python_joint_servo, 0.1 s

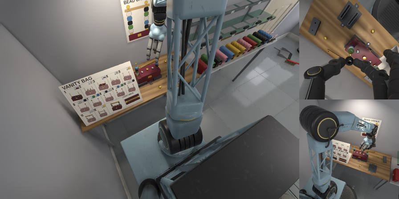R joints 11 15 -13 112 2 49 -152, 598 -232 258, 6 -6 -100, -60 80 -8, 17, tips 0 -21 175, 30 95 176, 0 19 178, -30 95 176. Torso joints 464. Camera -1 170 799, 44 -25 -86, -49 -87 0
arm.servo_j([0.193, 0.266, -0.231, 1.952, 0.037, 0.854, -2.655])
arm.gripper.move(0.017)
arm.move_thumb(0.000, -0.021, 0.175)
arm.move_index(0.030, 0.095, 0.176)
arm.move_middle(0.000, 0.019, 0.178)
arm.move_ring(-0.030, 0.095, 0.176)
torso.move(0.464)

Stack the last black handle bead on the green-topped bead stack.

arm.servo_j([0.191, 0.275, -0.232, 1.960, 0.029, 0.839, -2.649])
arm.gripper.move(0.002)
arm.move_thumb(0.000, -0.007, 0.170)
arm.move_index(0.030, 0.096, 0.176)
arm.move_middle(0.000, -0.002, 0.169)
